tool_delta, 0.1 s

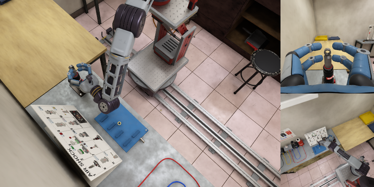R -275 865 536, -71 -6 70, 70 1 72, 24, tips 18 -20 131, 18 20 131, -18 19 131, -18 -20 131. Base. Camera 1907, 5 90 43, 100 -6 0

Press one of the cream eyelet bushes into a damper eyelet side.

R495501481504500500502t500499500i500502499m500501500r500498500 B500500500
